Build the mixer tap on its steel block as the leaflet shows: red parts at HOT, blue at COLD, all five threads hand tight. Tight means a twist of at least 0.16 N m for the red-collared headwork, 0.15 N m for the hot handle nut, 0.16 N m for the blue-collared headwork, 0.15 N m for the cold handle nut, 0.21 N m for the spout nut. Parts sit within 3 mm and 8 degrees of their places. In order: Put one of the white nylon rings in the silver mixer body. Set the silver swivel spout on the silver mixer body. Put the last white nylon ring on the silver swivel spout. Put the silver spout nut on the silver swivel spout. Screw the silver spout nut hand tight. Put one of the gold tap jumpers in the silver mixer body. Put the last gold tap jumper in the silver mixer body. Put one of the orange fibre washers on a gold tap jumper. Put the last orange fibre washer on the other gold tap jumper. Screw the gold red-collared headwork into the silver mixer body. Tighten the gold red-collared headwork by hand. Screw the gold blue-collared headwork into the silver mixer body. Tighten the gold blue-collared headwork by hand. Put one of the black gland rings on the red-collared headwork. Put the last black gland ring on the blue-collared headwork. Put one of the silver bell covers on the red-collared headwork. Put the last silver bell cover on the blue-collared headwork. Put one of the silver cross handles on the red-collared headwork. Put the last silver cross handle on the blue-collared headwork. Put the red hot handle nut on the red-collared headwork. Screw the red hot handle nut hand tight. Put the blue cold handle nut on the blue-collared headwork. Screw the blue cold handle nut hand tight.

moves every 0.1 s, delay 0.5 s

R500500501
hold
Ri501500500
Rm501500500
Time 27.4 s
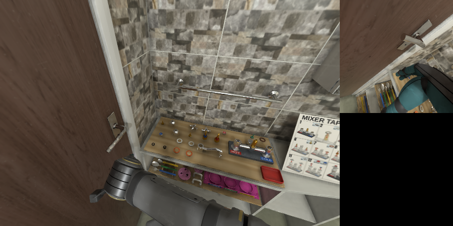C539 R466615308500600500474500596080t513490603i520589604m505590605e544556246

Ri502500500m502500500
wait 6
Re505498508
Re507497513
hold
hold
hold
hold
hold
B500500497
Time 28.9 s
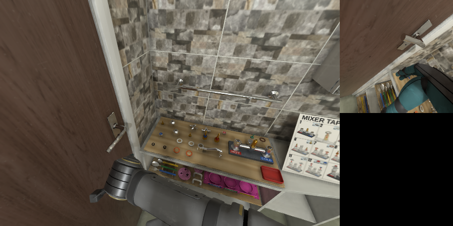C539 R466615308500600500474500596080t513490603i520589604m505590605e545555249

B501499487
B502498474
B502497460
B503497448
B504496439
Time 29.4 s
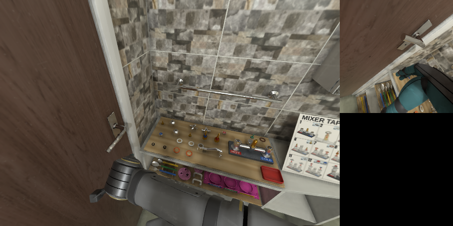C539 R466614308500600500474500597080t513490603i520589604m505590605e545555249

B504495432
B504494427
B505495425
B505495426
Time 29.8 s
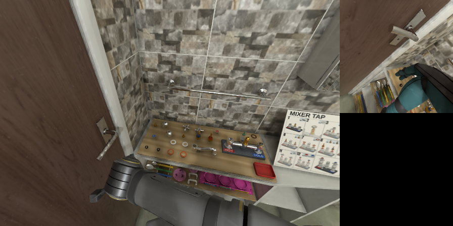C539 R470615310500600500477500597080t513490603i520589604m505590605e546555248

B504495430
B503495437
B503496446
B503497457
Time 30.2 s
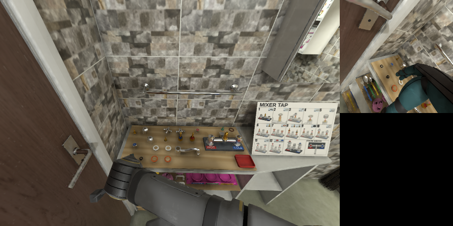C539 R471614313500600500479500598080t513490603i520589604m505590605e546554250

B502498470
B501499485
hold
hold
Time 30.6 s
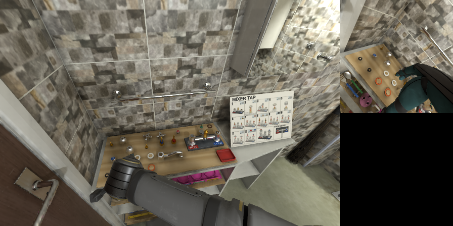C539 R475614312500600500479500598080t513490603i520589604m505590605e551554249

R500501502i500499500 B500500500
R498504506t500506501i500491501m500494500
R494510512t500511501i500486501m500488500
R490516520t500512501i500486501m500488500
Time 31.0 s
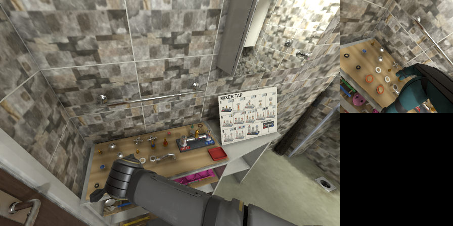C539 R469613307500600500474500597080t513490603i520589604m505590605e547553248

R486523527t500512500i500488500m500488500
R482530535501500501500t500511500i500496500m500488500
R478535540t500505500i500497500m500495500
R475539545502500501500t500505500i500497500m500495500
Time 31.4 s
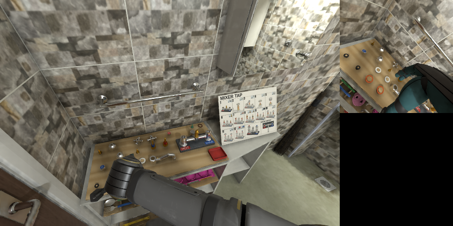C539 R467615309500600500474500597069t513497605i520578605m505581605e546553249

R474541547t500504500i500497500m500498500
R474542547t501517498i500492499m500492498
R475541546501500501500t500501500i500499500m500499500
R477537541t500498500
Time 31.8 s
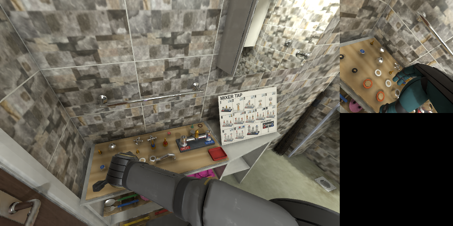C539 R462623319500600501474499597050t513508605i520571606m505570605e536549257

R481532536502500501500m500502501
R487527526
R492522517
R496515508
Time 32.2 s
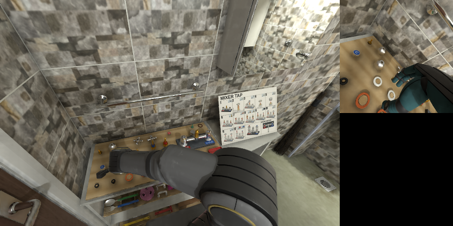C539 R454636334500600502474499597034t513518604i520565605m505565604e522549276

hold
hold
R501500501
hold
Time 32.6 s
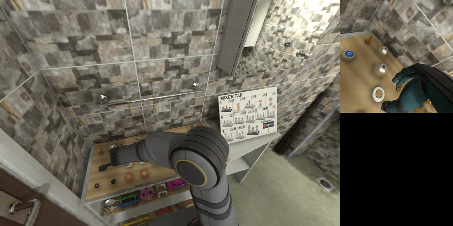C539 R449647344500600503474497597043t513512604i520567606m505567605e514553288

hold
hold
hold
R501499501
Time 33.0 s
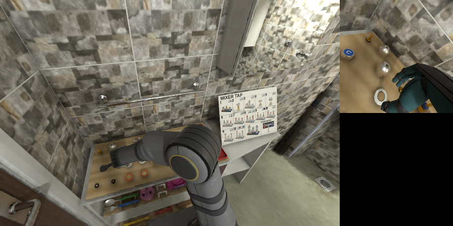C539 R448648344500600503474497597043t513511604i520567606m505567605e513554289

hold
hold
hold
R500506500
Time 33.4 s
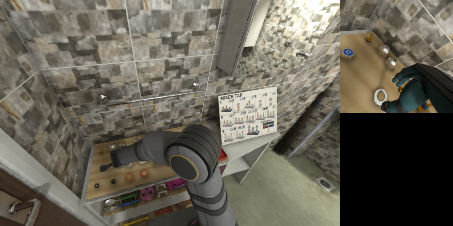C539 R448648344500600503474497597043t513511604i520567606m505567605e513554289

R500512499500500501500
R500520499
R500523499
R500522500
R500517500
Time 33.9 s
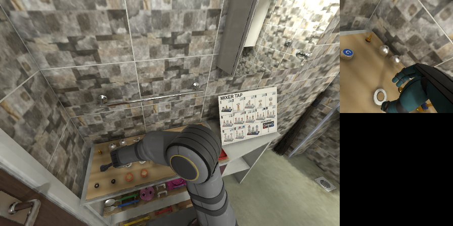C539 R448648344500600503474497597043t513511604i520567606m505567605e513554289

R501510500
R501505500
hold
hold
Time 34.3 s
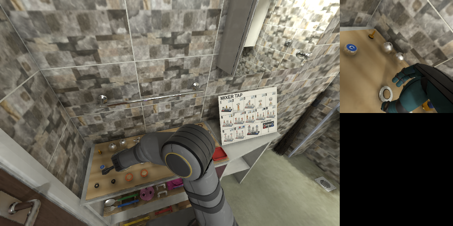C539 R448655344499600503474497597043t513511604i520567606m505567605e510556292

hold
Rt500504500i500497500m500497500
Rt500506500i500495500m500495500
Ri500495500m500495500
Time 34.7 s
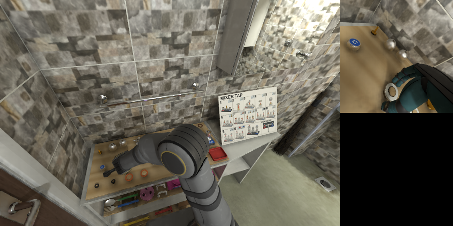C539 R448658344499600503474496597043t513511604i520567606m505567605e509557293

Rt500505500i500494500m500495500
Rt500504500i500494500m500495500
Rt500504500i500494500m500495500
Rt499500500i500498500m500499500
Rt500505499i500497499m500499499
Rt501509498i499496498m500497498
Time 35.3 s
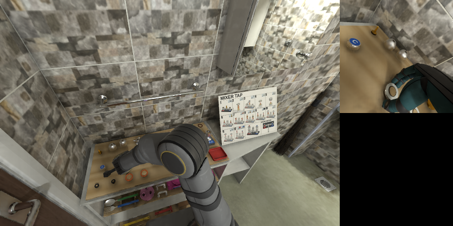C539 R448658344499600503474496597033t513516605i520562606m505562605e509557293

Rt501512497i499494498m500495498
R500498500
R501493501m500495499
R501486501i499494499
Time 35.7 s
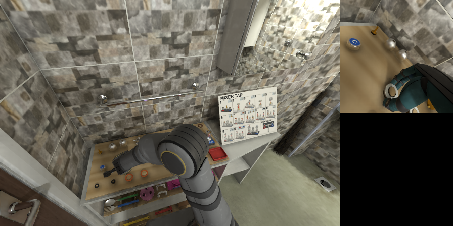C539 R448658344499600503474496597030t513517605i520559606m505560606e509557293

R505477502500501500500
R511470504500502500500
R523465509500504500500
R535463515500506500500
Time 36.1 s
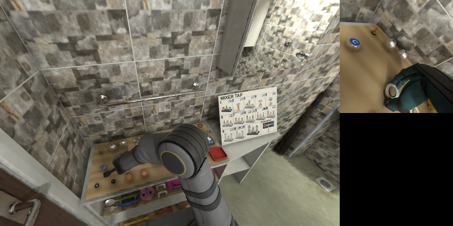C539 R448658344499600503474496597027t513519604i520559605m505559605e509557293

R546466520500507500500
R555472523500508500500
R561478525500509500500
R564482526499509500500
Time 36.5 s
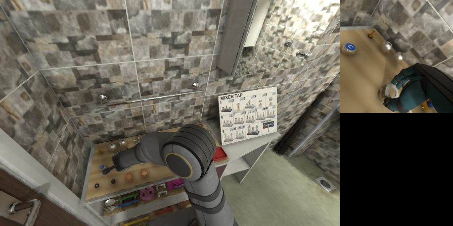C539 R451649345499600504476496597027t513519604i520559605m505559605e514554288

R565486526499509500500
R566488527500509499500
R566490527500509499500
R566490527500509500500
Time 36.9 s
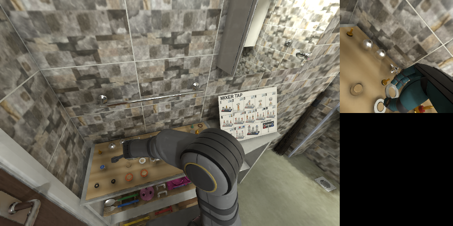C539 R465640351499600504483496598027t513519604i520559605m505559605e523550280

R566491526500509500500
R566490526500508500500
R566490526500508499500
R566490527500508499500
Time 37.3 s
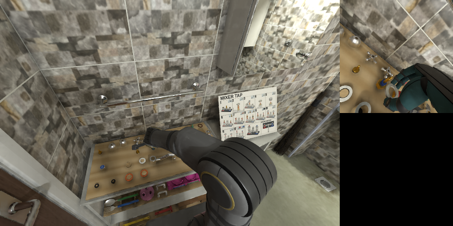C539 R486635359499600503493497600027t513519604i520559605m505559605e527548274

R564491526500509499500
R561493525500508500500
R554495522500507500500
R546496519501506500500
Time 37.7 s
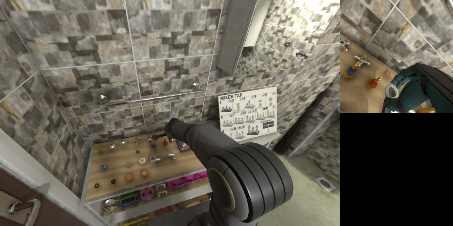C539 R508632367499600503503497600027t513519604i520559605m505559605e530548274

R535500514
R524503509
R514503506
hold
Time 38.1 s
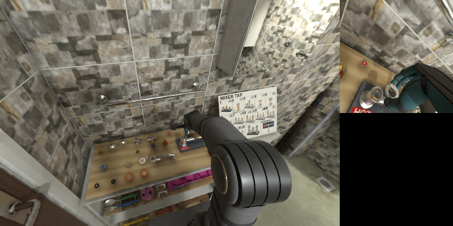C539 R528629376499600503513497599027t513519604i520559605m505559605e531549279

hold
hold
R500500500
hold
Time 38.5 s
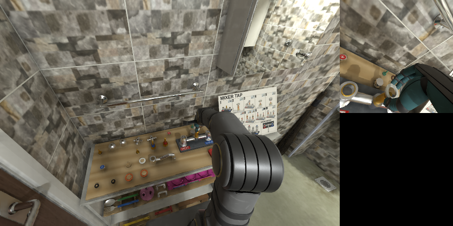C539 R540629380500600504517496599027t513519604i520559605m505559605e532550282

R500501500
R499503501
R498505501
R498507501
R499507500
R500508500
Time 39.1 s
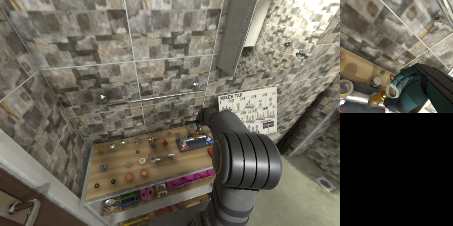C539 R541630380500600504517496598027t513519604i520559605m505559605e532550282

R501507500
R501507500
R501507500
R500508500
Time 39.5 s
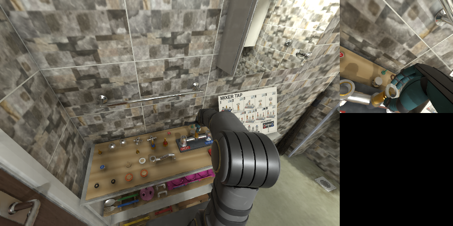C539 R540632381500600504517496599027t513519604i520559605m505559605e532550283

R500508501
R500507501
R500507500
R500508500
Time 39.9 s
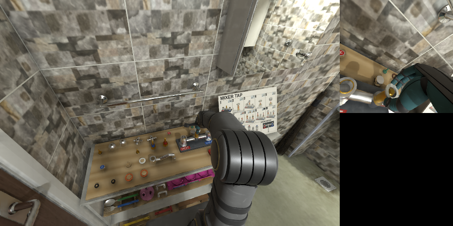C539 R540634380500600504517496599027t513519604i520559605m505559605e532550284

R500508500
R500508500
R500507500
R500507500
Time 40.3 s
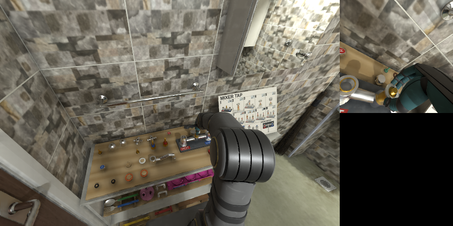C539 R540637380500600504517496598027t513519604i520559605m505559605e532550286

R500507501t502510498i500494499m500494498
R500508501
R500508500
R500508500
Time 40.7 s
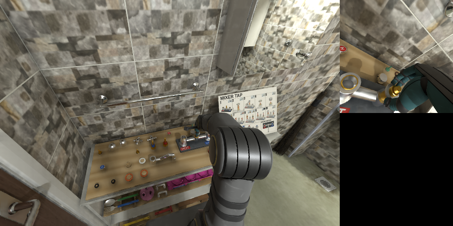C539 R540639380500600504517496598027t513519604i520559605m505559605e532551287

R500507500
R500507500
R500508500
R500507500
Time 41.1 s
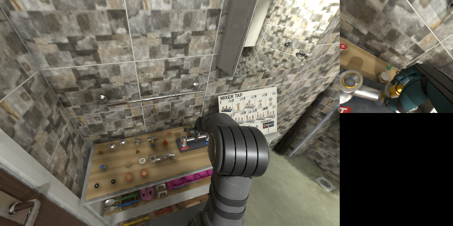C539 R540642381500600504517496598027t513519604i520559605m505559605e532551289

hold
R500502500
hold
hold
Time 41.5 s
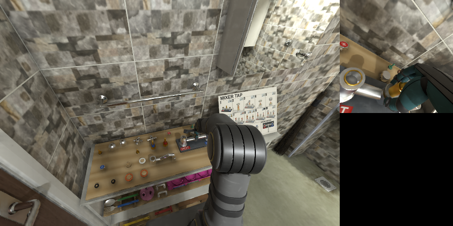C539 R540644380500600504517496598027t513519604i520559605m505559605e532552290

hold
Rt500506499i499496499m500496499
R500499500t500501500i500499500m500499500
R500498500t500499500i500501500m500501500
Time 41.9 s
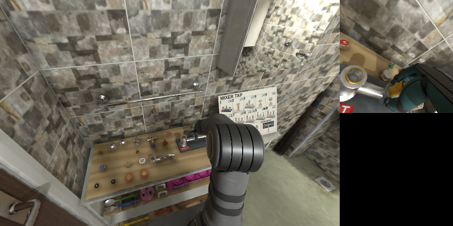C539 R540646380500600504517496599027t513519604i520559605m505559605e532552291

Rt500499500i500502500m500502500
R500497500t500498500i500502500m500502500
R500496501t500497500i500503500m500502500
R500492501t500494500i500507500m500505500
R500487501t500496500i500506500m500505500
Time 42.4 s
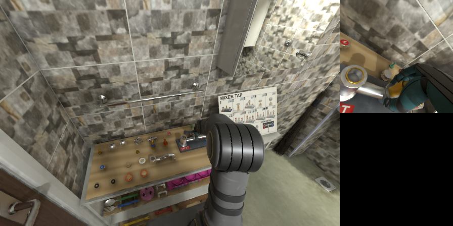C539 R540645380500600504517496599030t513517604i521560606m505561605e532552290

R500477500t500497500
R499469499500499500500
R493462497500494500500
R486462493499488500500
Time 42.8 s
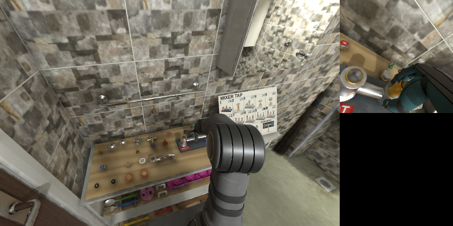C539 R540644380500600504517496598036t513515604i521564606m506563605e532552290

R475472487499482500500
R465485482499479500500
R459497479499477500500
R457504477499477500500
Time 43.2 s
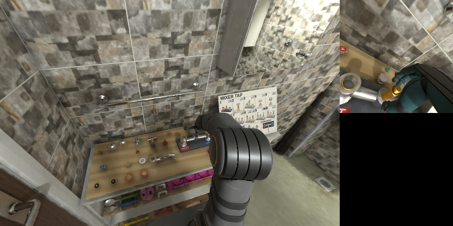C539 R540635380500600504515496599042t513512604i521567606m506567605e532550284

R457509477499477500500
R458511477499477500500
R458513478499476500500
R458513478499476500500
